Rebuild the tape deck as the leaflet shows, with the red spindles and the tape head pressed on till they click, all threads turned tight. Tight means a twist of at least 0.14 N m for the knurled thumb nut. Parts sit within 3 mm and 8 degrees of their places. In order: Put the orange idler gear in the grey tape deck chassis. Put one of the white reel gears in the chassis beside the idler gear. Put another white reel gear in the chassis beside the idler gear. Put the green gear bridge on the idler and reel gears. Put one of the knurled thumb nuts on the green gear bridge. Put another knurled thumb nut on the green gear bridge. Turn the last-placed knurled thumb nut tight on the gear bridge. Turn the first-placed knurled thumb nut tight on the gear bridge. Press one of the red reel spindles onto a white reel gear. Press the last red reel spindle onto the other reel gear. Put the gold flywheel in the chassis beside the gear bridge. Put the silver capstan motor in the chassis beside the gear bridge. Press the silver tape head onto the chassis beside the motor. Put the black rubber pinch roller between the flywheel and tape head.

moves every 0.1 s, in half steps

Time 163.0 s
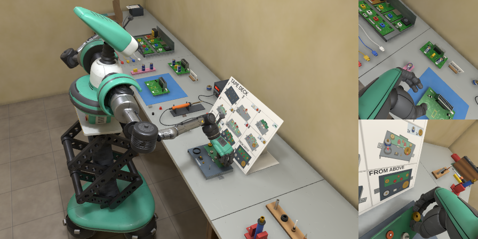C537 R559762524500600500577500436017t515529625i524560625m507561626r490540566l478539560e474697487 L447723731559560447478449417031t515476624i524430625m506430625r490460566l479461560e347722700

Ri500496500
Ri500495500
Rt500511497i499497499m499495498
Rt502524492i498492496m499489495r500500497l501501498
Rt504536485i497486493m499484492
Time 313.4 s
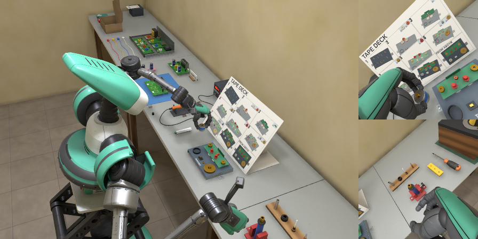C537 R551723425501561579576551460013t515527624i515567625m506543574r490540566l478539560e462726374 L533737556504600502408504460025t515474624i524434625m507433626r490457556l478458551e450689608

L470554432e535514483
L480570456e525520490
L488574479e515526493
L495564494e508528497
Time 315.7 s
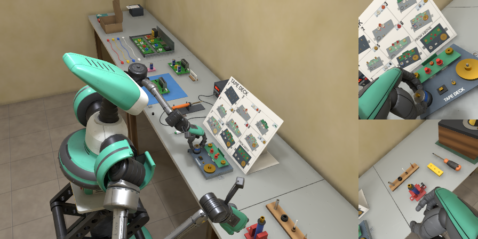C537 R551723425501561579576551460013t515527624i515567625m506543574r490540566l478539560e462726374 L529760547504600502408504461025t516474624i523434625m507433625r490457556l478458551e456698606

L500506500
L498506500t500487497
L498504500
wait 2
Lt500494499i500503499m500503499
L500500500t501500500i500500501m500501500
L500498500t500501500i500499500m500499500
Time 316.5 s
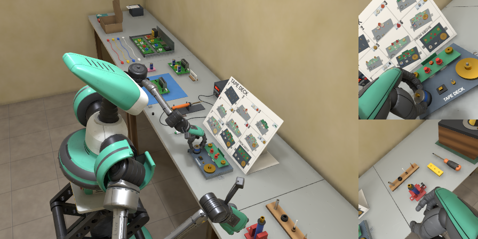C537 R551723425501561579576551460013t515527624i515567625m506543574r490540566l478539560e462726374 L529760547504600502408504461026t516475624i524433625m507433626r490457556l478458551e456698606

L500496500t500501500i500498500m500498500
L500488502498500504500t500502500m500497500
L502480502497500508500t500503500i500497500m500497500
L502480502
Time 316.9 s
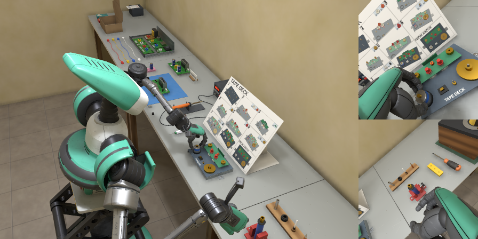C537 R551723425501561579576551460013t515527624i515567625m506543574r490540566l478539560e462726374 L529759547502600501408502461030t516476624i524431625m507430626r490457556l478458551e455697606

L500484500i500497500m500497500r500501502l500501501
L498490500t499500500m500498500r500502504l500502503
Lt499500500r500504505l501502506
Lr500502506l500501504
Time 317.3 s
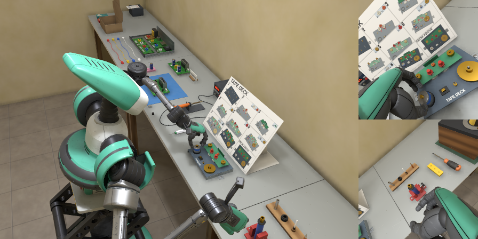C537 R551723425501561579576551460013t515527624i515567625m506543574r490540566l478539560e462726374 L529756547500600500408500461035t515478624i524428625m507427626r490459559l478460554e455696606

Lr500500504l500500502
Lt500498500i500503500m500504499r500500505l501501504
Lt500492500i500509500m500509499
L500500500t500496500i500504500m500504500
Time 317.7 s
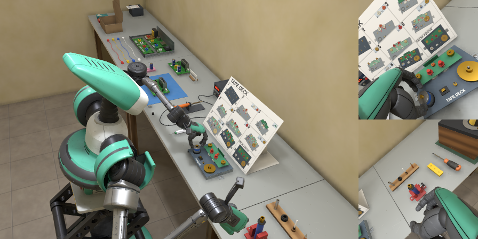C537 R551723425501561579576551460013t515527624i515567625m506543574r490540566l478539560e462726374 L529756547500600500408500461030t515476624i524431626m507431625r490460565l479461559e455696606

Lt501485497i499507498m499507498r500499499l500500499
Lt499500500i500503500m500501500r500499500l500500501
Lt499498500i500504500m500504500l500500501
Lt499501501m500503501r500500501l500500501
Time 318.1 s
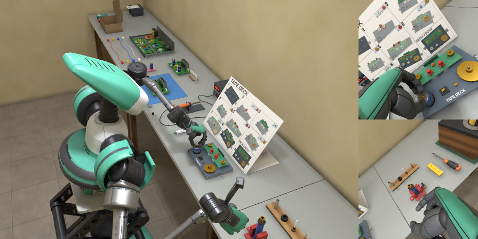C537 R551723425501561579576551460013t515527624i515567625m506543574r490540566l478539560e462726374 L529756547500600500408500461018t515470624i524437625m506436625r490459566l479461560e455696606

Lt500498501i500503500m500504501
Lt500497500
Lt502481494i499510497m500509496r500500498l500500498
Lt500499500i500501500m500501500r500501500l501500500
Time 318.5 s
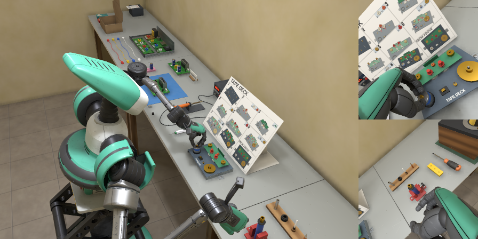C537 R551723425501561579576551460013t515527624i515567625m506543574r490540566l478539560e462726374 L529756547500600500408500461008t515464623i523442625m506441625r490460566l478461559e455696606

Lr500500501
L500500500i501495502m500496502r500500501l500500501
L500504500
L500508500i500499500
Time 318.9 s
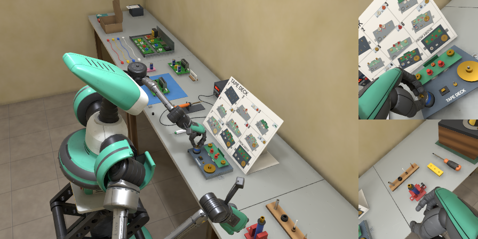C537 R551723425501561579576551460013t515527624i515567625m506543574r490540566l478539560e462726374 L529756547500600500408500461011t515467624i524440626m506440626r490460566l479461560e455696606

L500512500
L500514500
L500516500
L498520502
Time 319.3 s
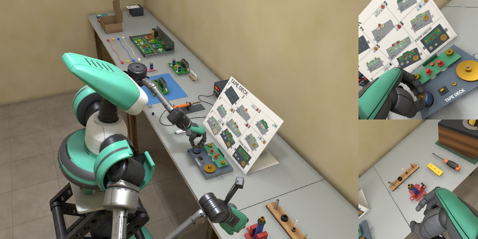C537 R551723425501561579576551460013t515527624i515567625m506543574r490540566l478539560e462726374 L529758547501600500408501461012t515468624i523441625m506440625r490460566l478461560e456697606

L498522502
L498522502t501499500e500502500
Li500498501m500498501
Lt501498500
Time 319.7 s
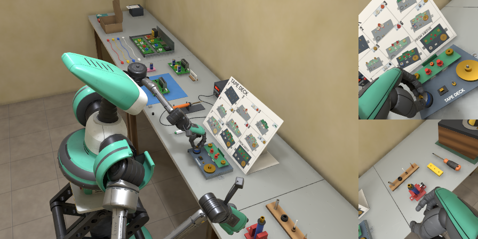C537 R551723425501561579576551460013t515527624i515567625m506543574r490540566l478539560e461726374 L529758547501600500408501461011t515468624i523442624m506442624r490460566l478461560e455697606

Li501497502m500497501
Li501496502m501496502
L498518502t501498500
L498510502i501495502
L498496502i501494502
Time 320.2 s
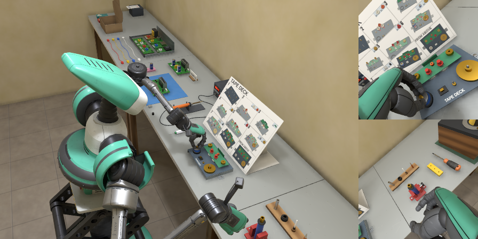C537 R551723425501561579576551460013t515527624i515567625m506543574r490540566l478539560e461726374 L529758547501600500408501461010t515467625i523442625m507440625r490460566l478461560e456697606

L500476502m500497501
L500452504t500500499
L495428510500506498500t500501500i500501499m499501499
L489420517500510496500i499503499m500502499e463464517
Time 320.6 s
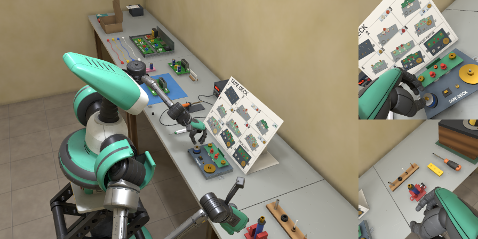C537 R551723425501561579576551460013t515527624i515567625m506543574r490540566l478539560e461726374 L528750548501600500407501462013t515466624i524437627m506437626r490460566l478461560e453694607

L491446515
L497478506
hold
hold
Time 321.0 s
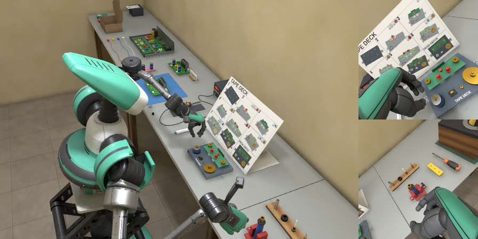C537 R551723425501561579576551460013t515527624i515567625m506543574r490540566l478539560e461726374 L527743550502600500406502465012t515467624i523439626m507439625r490460566l478461560e450690608

hold
hold
Lt499501500i500498500m500501500
Lt500511502i500487502m499508494
Lt499527502i498471502m498518476
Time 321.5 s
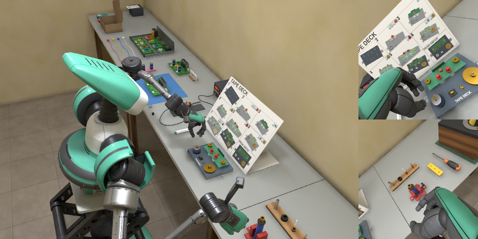C537 R551723425501561579576551460013t515527624i515567625m506543574r490540566l478539560e462726374 L527743550502600500406502465019t515472626i523432627m506444622r490460566l478461560e450690608

Lt500538499i496462499m499515461
Lt500535497i493468496m500507460
Li494482495m501501476
Li496494498m501501490
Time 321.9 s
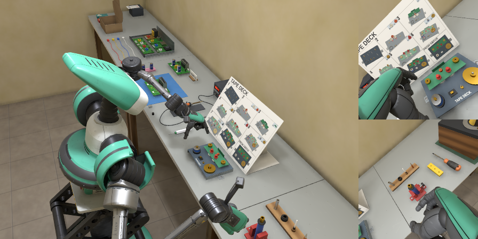C537 R551723425501561579576551460013t515527624i515567625m506543574r490540566l478539560e462726374 L527743550502600500406502465069t515510623i517395624m506457578r490460566l478461560e450690608

Li498498499m501500495
hold
Lm500499498
L490492521500506496500t500490501i499504501
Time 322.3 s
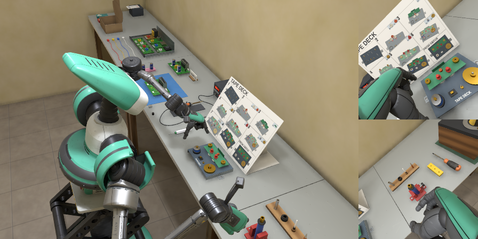C537 R551723425501561579576551460013t515527624i515567625m506543574r490540566l478539560e462726374 L527743550502600500406502465070t515512623i515396624m506456574r490460566l478461560e450690608

L471478557501518490500t500485501i500509501
L453472586505528486500t500485501i500512501
L449480599509534485500t500488500
L451490603513534487500t500487500
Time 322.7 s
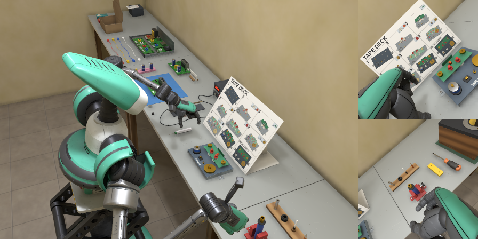C537 R551723425501561579576551460013t515527624i515567625m506543574r490540566l478539560e462726374 L520739565511599502402511482047t515495624i515410627m506456574r490460566l478461560e426693616

L457498604515534489500t500486500i500505499
L459502604517534492500t500488500i500509499
L457506604520532496500t500490500i500510500
L455510604520532500500t500492500i500511500
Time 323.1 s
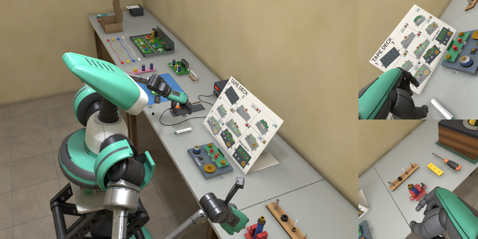C537 R551723425501561579576551460013t515527624i515567625m506543574r490540566l478539560e461726374 L512738586518598511402518507028t515481624i515418625m506456574r490460566l478461560e400697614

L453514603518532504500t500493500i500512500
L449516601517534509500t500499500i500512500
L445516599515536511500t500498500i500506500e456508482
L442518596511536513500t500500499e469508489
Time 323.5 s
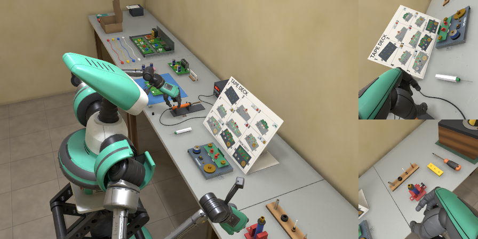C537 R551723425501561579576551460013t515527624i515567625m506543574r490540566l478539560e462726374 L500742610517597518407510535016t515475625i515431626m506456574r490460566l478461560e387698609

L440516590505536516500t500493499i500505499m500500499r500500499l501500499e483506493
L439510584501536516500t500499500i500502500m500500499r499500500l501500500e494502497
L437510578497536516500t500497500i500505499l500500499e504500504
L438504574493536517500t500502500i499499500m500500501l500500501e515498507
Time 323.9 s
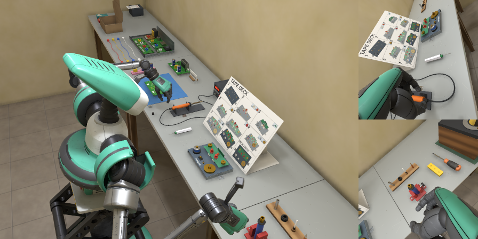C537 R551723425501561579576551460013t515527624i515567625m506543574r490540566l478539560e462726374 L487744626512598514418502557011t515472624i515434625m506457573r490460566l479461559e385699608

L438498572489536515500t500501500e523496510
L436496572487536513500i500498500r501500500
L434500572485536511500
L440514566485534511500l500500499
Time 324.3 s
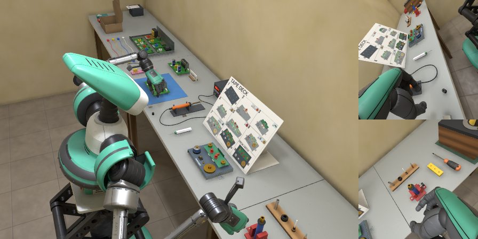C537 R551723425501561579576551460013t515527624i515567625m506543574r490540566l478539560e462726374 L473744640507600502435503576013t515473624i515433625m506457574r490460566l479461560e390698611

L449540555487532509500
L463556537489528507500
L479558516492520505500
L492542503496512502500
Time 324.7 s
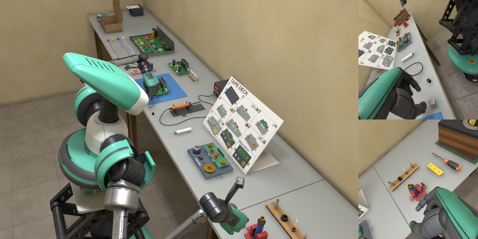C537 R551723425501561579576551460013t515527624i515567625m506543574r490540566l478539560e462726374 L467754646504600494448507585013t515473624i515433625m506456574r490460566l478461559e399698614

L498522498
hold
hold
hold
